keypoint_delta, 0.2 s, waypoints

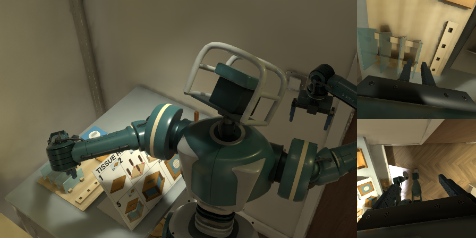R 440 984 1001, 0 100 0, 92 0 -39, 110. L -479 1269 1010, 0 100 0, 83 0 -56, 24. Base. Camera 2117, -2 69 72, 100 3 0

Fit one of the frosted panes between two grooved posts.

L500516500 B500500500
